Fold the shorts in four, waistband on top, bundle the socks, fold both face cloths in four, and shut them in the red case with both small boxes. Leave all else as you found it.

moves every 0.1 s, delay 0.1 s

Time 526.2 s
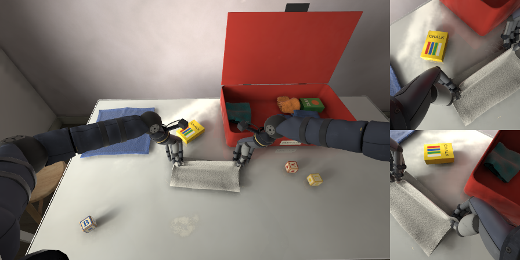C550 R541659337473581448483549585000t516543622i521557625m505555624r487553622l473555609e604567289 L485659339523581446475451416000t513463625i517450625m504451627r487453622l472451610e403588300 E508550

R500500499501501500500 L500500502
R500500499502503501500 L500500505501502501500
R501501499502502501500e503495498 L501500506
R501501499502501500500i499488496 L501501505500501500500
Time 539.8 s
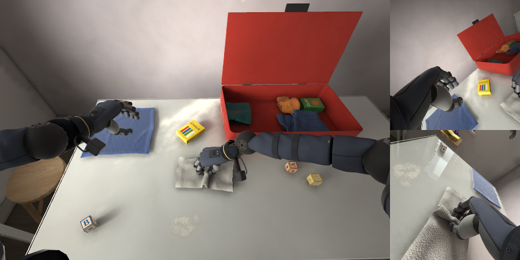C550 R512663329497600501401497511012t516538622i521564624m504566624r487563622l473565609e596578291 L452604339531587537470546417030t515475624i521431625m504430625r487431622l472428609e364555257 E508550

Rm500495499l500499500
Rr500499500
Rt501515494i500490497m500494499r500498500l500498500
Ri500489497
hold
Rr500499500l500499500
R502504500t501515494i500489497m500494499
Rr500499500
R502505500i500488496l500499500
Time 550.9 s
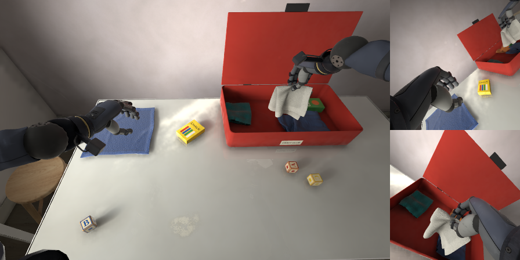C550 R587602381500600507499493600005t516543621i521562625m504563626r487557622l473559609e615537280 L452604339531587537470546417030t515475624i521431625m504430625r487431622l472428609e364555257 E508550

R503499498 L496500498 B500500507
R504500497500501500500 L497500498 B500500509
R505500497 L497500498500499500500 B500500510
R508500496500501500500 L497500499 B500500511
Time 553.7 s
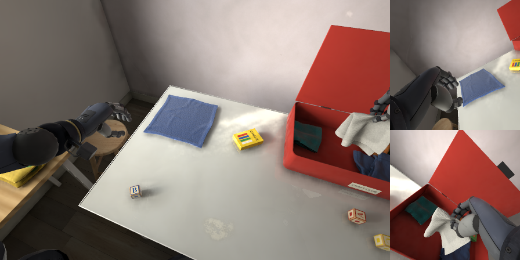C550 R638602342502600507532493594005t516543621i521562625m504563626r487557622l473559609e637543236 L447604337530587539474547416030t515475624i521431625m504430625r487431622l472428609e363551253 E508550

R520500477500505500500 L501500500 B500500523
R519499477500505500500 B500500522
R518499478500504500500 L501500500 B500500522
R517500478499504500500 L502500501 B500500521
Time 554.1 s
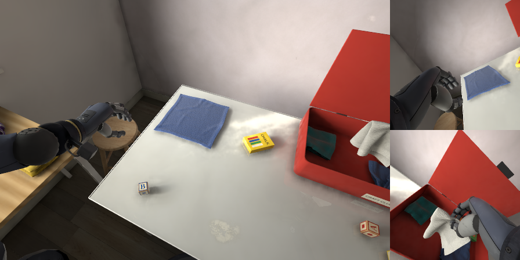C550 R645602333502600507538493592005t516543621i521562625m504563626r487557622l473559609e638546227 L447604337530587539474547416030t515475624i521431625m504430625r487431622l472428609e363551253 E508550

R516500478499504500500 L502500501499501500500 B500500520
R516500478500504500500 L502500501 B500500518
R515500479500504500500 B500500517
R513500480500504500500 L502500500 B500500517
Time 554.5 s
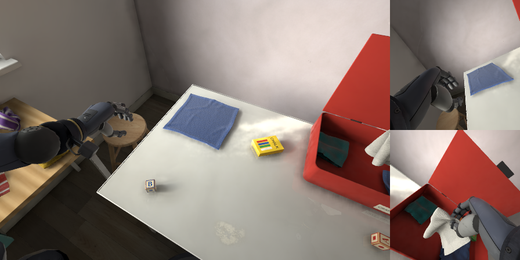C550 R653602322503600506544493589005t516543621i521562625m504563626r487557622l473559609e639551217 L448604337530587538473546415030t515475624i521431625m504430625r487431622l472428609e363552254 E508550

R512500482500504500500 L502500501 B500500516
R511500483500503500500 L502500501500501500500 B500500514
R511500483500503500500 L502500501 B500500512
R510500484500503500500 L503499501 B500500511
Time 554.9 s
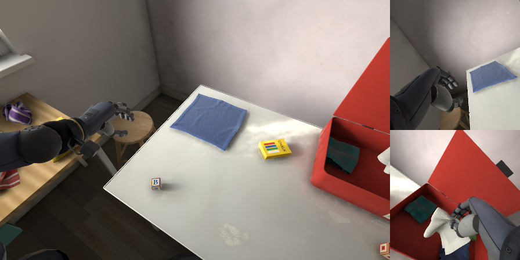C550 R658602315503600506549493587005t516543621i521562625m504563626r487557622l473559609e638555210 L449604338530587538472546416030t515475624i521431625m504430625r487431622l472428609e364552255 E508550

R509499486500503500500 L503499501 B500500510
R507500488e497511491 L503500501500501500500 B500500509
R506500489499502500500e497511491 L503501501 B500500507
R505499490e498506493 L503500501 B500500505
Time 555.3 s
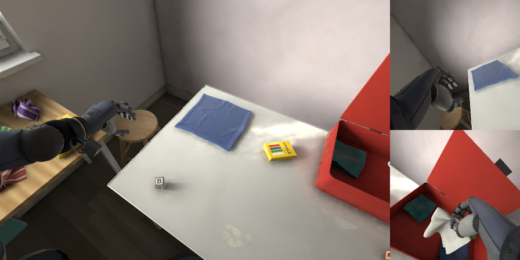C550 R662602309503600506552493585005t516543621i521562625m504563626r487557622l473559609e636559205 L450604338531587538472546416030t515475624i521431625m504430625r487431622l472428609e364553255 E508550

R505500491500502500500 L503500501500501500500 B500500504
R504500493 L503500501
R503499495 L503500501
R502500496 L503500501
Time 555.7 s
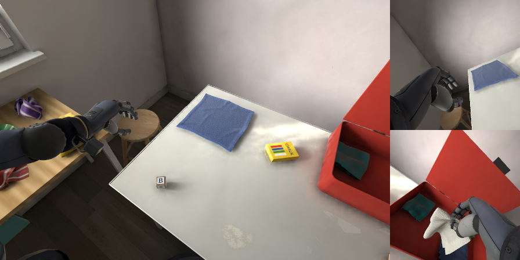C550 R664601306503600506554493584005t516543621i521562625m504563626r487557622l473559609e636561203 L451604339531587537471546416030t515475624i521431625m504430625r487431622l472428609e364554256 E508550

R502500497500501500500 L503500501500501500500
R501500498
hold
hold
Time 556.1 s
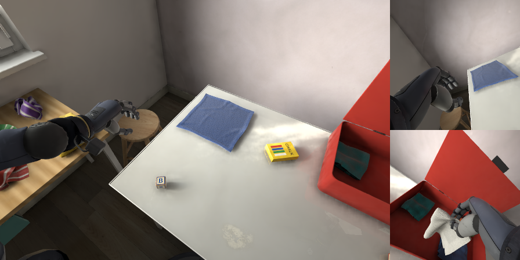C550 R664601304503600506554493584005t516543621i521562625m504563626r487557622l473559609e635561202 L452604339531587537470546417030t515475624i521431625m504430625r487431622l472428609e364555257 E508550

hold
E495499
E476498
E445496
E410493
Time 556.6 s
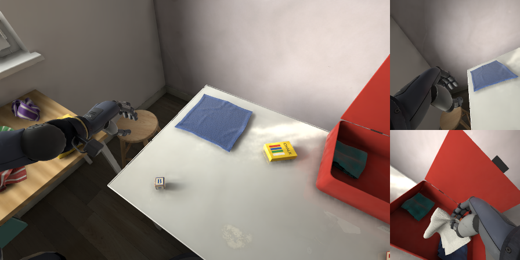C550 R662601308503600506552493585005t516543621i521562625m504563626r487557622l473559609e636561205 L449604338530587538472546416030t515475624i521431625m504430625r487431622l472428609e363555254 E507550

E382491
E367490
E367490
E381491
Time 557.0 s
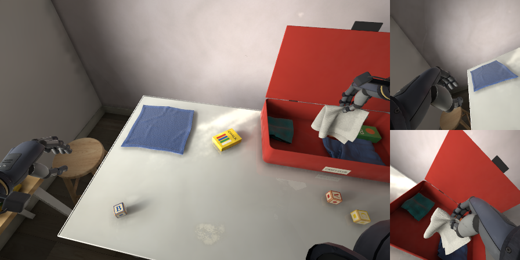C548 R613602369500600507512493599005t516543621i521562625m504563626r487557622l473559609e632562264 L407605306512587547510546412030t515475624i521431625m504430625r487431622l472428609e364556193 E482548

E410493
E446496
hold
hold
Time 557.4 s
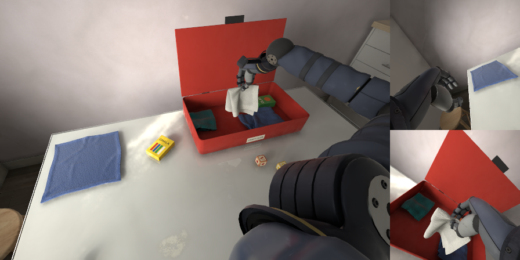C546 R543603403497600506469493595005t516543621i521562625m504563626r487557622l473559609e604563315 L382605259491587548546546424030t515475624i521431625m504430625r487431622l472428609e390557139 E457546

hold
hold
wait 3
R500504500e500505500 L500504500e500505500
R500511500e500512500 L500511500e500512500
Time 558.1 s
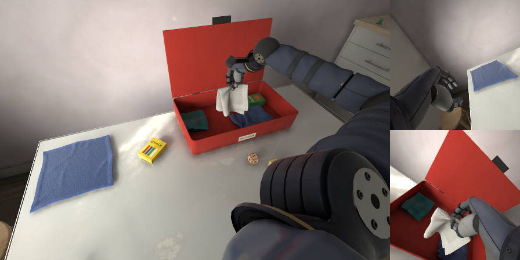C546 R537603404497600506466493594005t516543621i521562625m504563626r487557622l473559609e601563319 L381605256489587547549546426030t515475624i521431625m504430625r487431622l472428609e393557136 E455546

R500519500e500519500 L500519500e500519500
R500524500e500521500 L500525500e500522501
R500526500e500521499 L500526500e499523501
R500523500e500520500 L500523500e500521501
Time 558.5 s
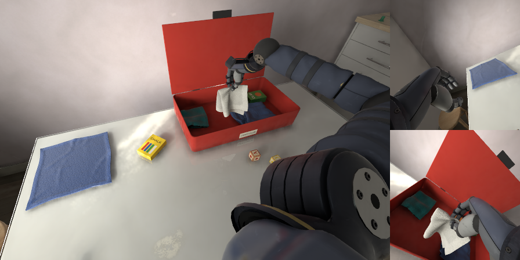C546 R537604404497600506466493594005t516543621i521562625m504563626r487557622l473559609e601563319 L381606256489587547549546426030t515475624i521431625m504430625r487431622l472428609e393557136 E455546

R500520500e500519500 L500520500e500519500
R500517500e500518500 L500518500e500518500
R501517499e500518500 L500517500e500517500
R500516499e500517500 L500516500e500517500
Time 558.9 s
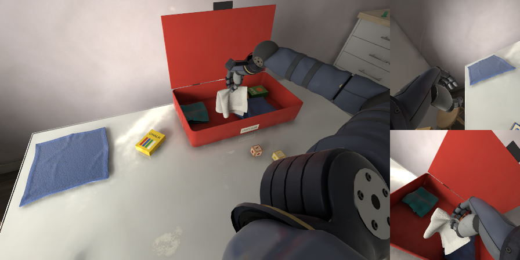C546 R537605404497600507466493594005t516543621i521562625m504563626r487557622l473559609e601563319 L381608256489587548549546426030t515475624i521431625m504430625r487431622l472428609e393558136 E455546

R500517500e500517500 L500516500e500517499
R500518500e500517500 L500517499e500518499
R500518500e500519500 L500519499e500519499
R500517500e500521500 L500518500e500519500
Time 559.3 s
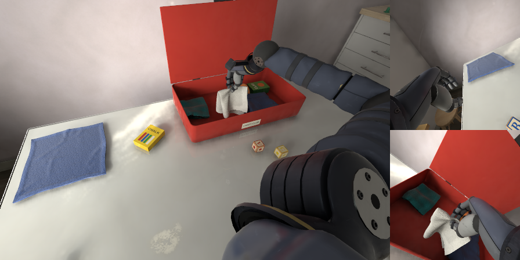C546 R537605404497600506466493594005t516543621i521562625m504563626r487557622l473559609e601563319 L381607256489587548549546426030t515475624i521431625m504430625r487431622l472428609e393558136 E455546

R500512500e500520500 L500513500e501517499
R500506500
hold
hold
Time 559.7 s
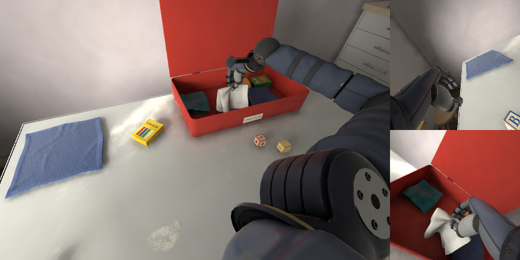C546 R537603404497600506466493594005t516543621i521562625m504563626r487557622l473559609e601563319 L381605255489587547549546426030t515475624i521431625m504430625r487431622l472428609e393557136 E455546

hold
R500500500
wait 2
R501502499
R502504497
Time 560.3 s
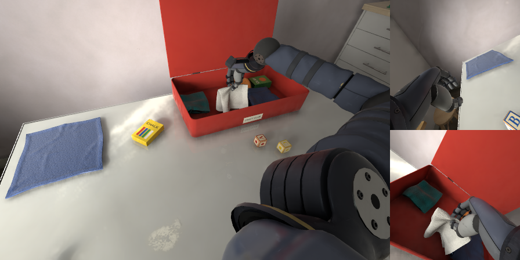C546 R537603404497600506466493594005t516543621i521562625m504563626r487557622l473559609e601563319 L381606255489587547549546426030t515475624i521431625m504430625r487431622l472428609e393557136 E455546

R502506496499501500500
R502506497499502499500
R502507499499501499500
R500508502498501499500
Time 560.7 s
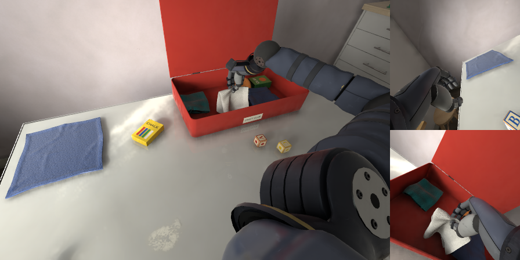C546 R538605403498600506467494594005t516543621i521562625m504563626r487557622l473559609e601563318 L381606256489587547549546426030t515475624i521431625m504430625r487431622l472428609e393557136 E455546

R498508508
R496508514498500499500l500499500
R495508517498500499500
R494507518498500499500
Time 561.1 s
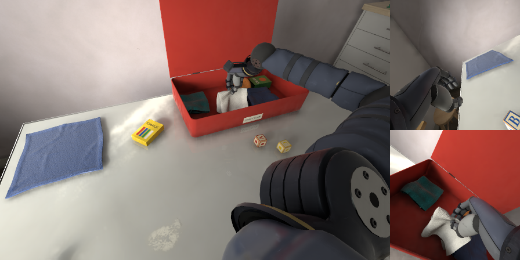C546 R537609406499600503468497595005t516543622i521562625m504563626r487557622l473559609e599561321 L381606256489587548549546426030t515475624i521431625m504430625r487431622l472428609e393557136 E455546

R494507517498500499500
R494507516497500499500
R494507516
R495507516498500499500t502517493i499487496
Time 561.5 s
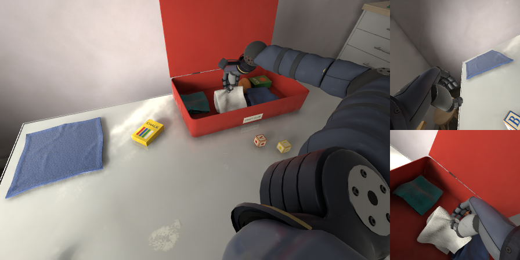C546 R535612413500600499468501595005t516542622i521562625m504563626r487557622l473558609e593555328 L381606256489587548549546426030t515475624i521431625m504430625r487431622l472428609e393557136 E455546

R495507516498500499500
R494507516498500499500
R494508515498501500500i500486495m501491497r500499500e483497514
R494508515498500500500
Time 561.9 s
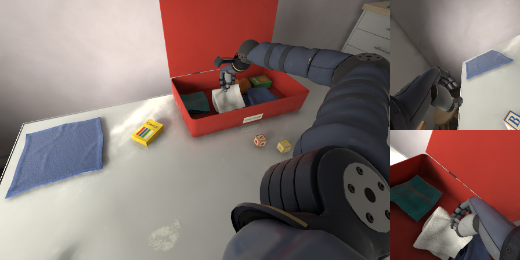C546 R532615420502600496468505595005t516543622i520562626m503563626r487557622l473558609e586551335 L381606256489587548549546426030t515475624i521431625m504430625r487431622l472428609e393557136 E455546

R495509515498500499500
R495507515498500499500
R495508515l500499500
R495509515499500499500t501518492
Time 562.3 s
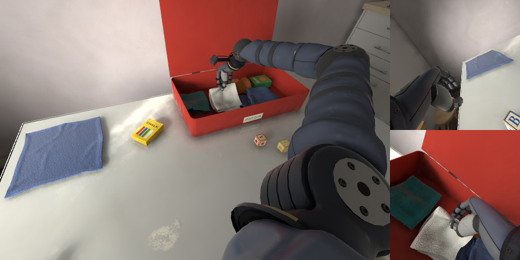C546 R530618426502600492468508594005t517543622i521562625m504563626r487556622l473558609e577549340 L381605255489587547549546426030t515475624i521431625m504430625r487431622l472428609e393557136 E455546

R495510514498501499500
R495510514
R495510514
R496510513
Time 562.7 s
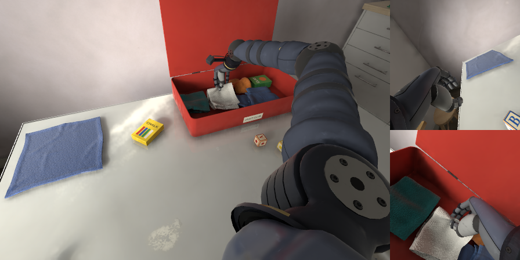C546 R528622432503599490469511594005t517543622i521562625m504563626r487556622l473558609e568550345 L381605255489587547549546426030t515475624i521431625m504430625r487431622l472428609e393557136 E455546

R496510512499501500500
R497509511
R497508509
R498507507
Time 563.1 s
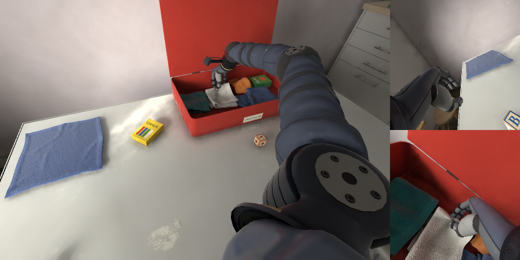C546 R526626437503599489469512594005t517543622i521562625m504563626r487556622l473558609e559554348 L381605255489587547549546426030t515475624i521431625m504430625r487431622l472428609e393557136 E455546

R498505505
R499504504
R499502502
hold
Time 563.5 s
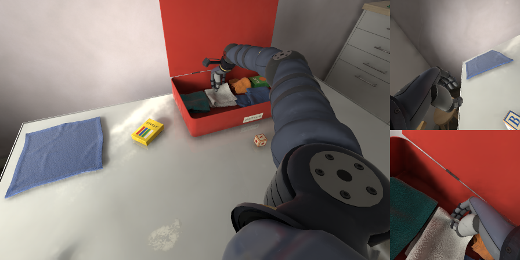C546 R526629439503599489469512594005t517543622i521562625m504563626r487556622l473558609e554557349 L381605256489587547549546426030t515475624i521431625m504430625r487431622l472428609e393557136 E455546

R500500500500501500500
hold
hold
R500500501501500500500
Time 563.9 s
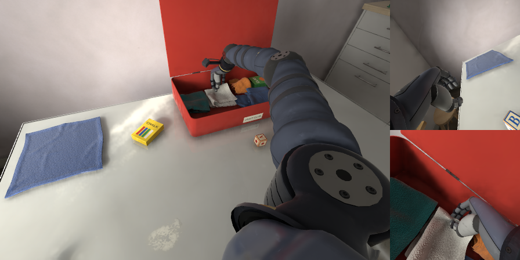C546 R525629440503599489470512595005t517543622i521562625m504563626r487556622l473558609e553557349 L381605256489587548549546426030t515475624i521431625m504430625r487431622l472428609e393557136 E455546

R500501501503499500500t501512495i499489496m500493497r500501500l500502500
R500501502505499501500t499499499i499496498m500497498r500505500l500506500
R500501502507500502500t499489502i500501500m500500499r500507500l500507500
R499500502507501502500t498483502i500506500m501505499r501509499l500510500
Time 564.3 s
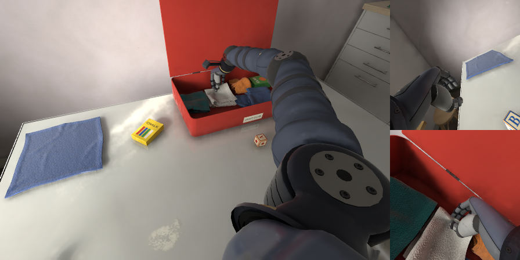C546 R525629441502600494469507595008t516540622i521562625m504563626r487559622l473561609e555557349 L381605256489587548549546426030t515475624i521431625m504430625r487431622l472428609e393557136 E455546

R499500502507500502500t498487502i500505500m501503499r500505500l500506500
R499498503507500503500t499486501i500506500m500506500r500506500l500506500
R500497502507500503500t500494500i500503500m500503500r500504500
R500494502507500502500t500497500
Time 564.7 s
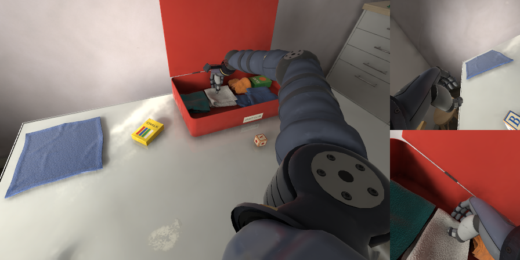C546 R525629442499600504470496595030t515523624i521568625m504568625r487568622l473570609e560556347 L381605256489587547549546426030t515475624i521431625m504430625r487431622l472428609e393557136 E455546

R500492501506500502500t500502500
R499488500506500502500
R499485500507500502500
R499479498506500502500
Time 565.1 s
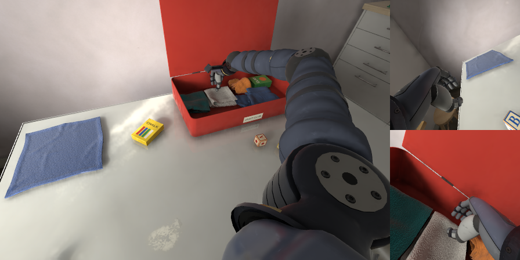C546 R525626443496599512470487594031t515523624i521569625m504569625r488569621l473571609e565554346 L381605255489587547549546426030t515475624i521431625m504430625r487431622l472428609e393557136 E455546

R501476496505500502500t500498500i500503500m500503500r500503500l500504500
R500473491503499501500
R499472486500498500500t500496500i500504500m500504500r500504500l500504500
R498472480499497500500t500496500i500504500m500504500r500504500l500504500
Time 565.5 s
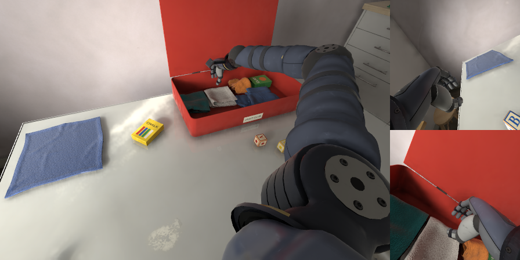C546 R524615440494598520469479593035t515522624i521572625m504572625r488572621l473575609e573551343 L381605256489587547549546426030t515475624i521431625m504430625r487431622l472428609e393557136 E455546

R498476478498496500500
R498485485
R499495494499498500500
hold
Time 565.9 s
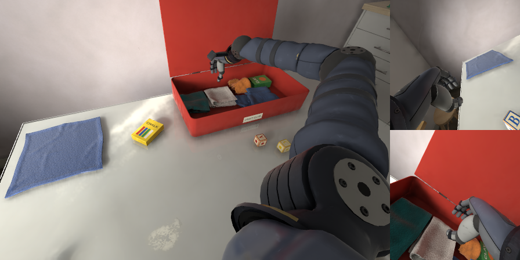C546 R523606433493598518466481592042t515519624i521575625m504575625r488576622l473578609e580550338 L381605256489587548549546426030t515475624i521431625m504430625r487431622l472428609e393557136 E455546

hold
hold
hold
R497499498t500492500i500508500m500508500r500508500l500508500
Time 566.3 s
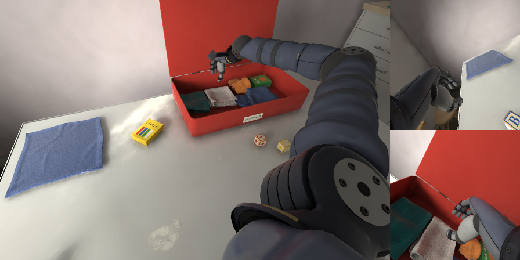C546 R523606433493598518465481592042t514519624i521576625m504575625r488576622l473578609e581550338 L381605256489587548549546426030t515475624i521431625m504430625r487431622l472428609e393557136 E455546

R494498495500499499500t501483500i500516500m500516500r500516500l500515498
R491497492499498499500t501476500i500523500m500523500r500518500l499519495
R490496489499497500500r500515500l499514495
R486495486499496500500r500511500
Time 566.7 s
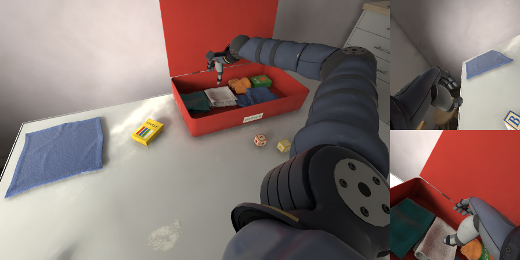C546 R521606431494598517463482591082t515499625i521596626m504595625r487593622l472596606e581550338 L381605256489587547549546426030t515475624i521431625m504430625r487431622l472428609e393557136 E455546

R484495483499495499500r500506500
R480495481498494499500
R477494479498493499500
R476495478498493499500
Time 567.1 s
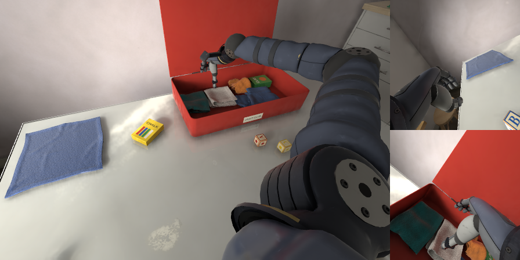C546 R513603423493599514456484588092t515493624i521600625m504600625r487601622l472600604e582550337 L381605256489587547549546426030t515475624i521431625m504430625r487431622l472428609e393557136 E455546

R476496477499493499500
R475497478498493500500
R475498478498494500500
R475500479498494499500
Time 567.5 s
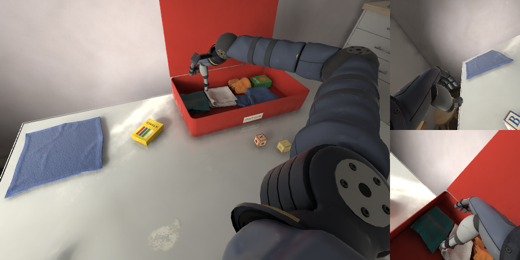C546 R503602414493599511447487584092t515493624i521600625m504600625r487601622l472600604e581550337 L381605256489587547549546426030t515475624i521431625m504430625r487431622l472428609e393557136 E455546

R475500479498493499500e493494504
R474500479498492499500e491493505
R474501479498492499500e491494505
R473503479498493498500
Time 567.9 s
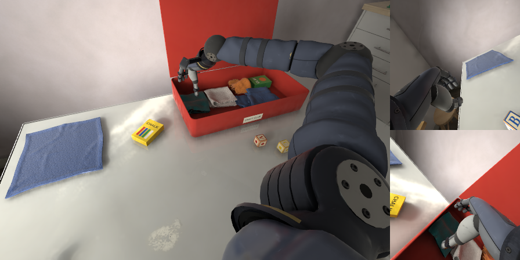C546 R492602405494599508438490578092t515493624i521600625m504600625r487601622l472600604e578548339 L381605256489587547548546426030t515475624i521431625m504430625r487431622l472428609e393557136 E455546

R473504479499493498500
R472506479499492499500
R472507480498492499500
R472507480498493498500
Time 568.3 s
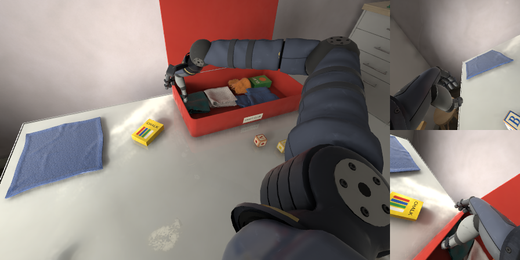C546 R482604397495600506431492572092t515493624i521600625m504600625r487601622l472600604e573546342 L381605256489587547549546426030t515475624i521431625m504430625r487431622l472428609e393557136 E455546

R473507480498493498500
R474508480498492499500e481494507
R476509481498492499500
R477510482499493499500
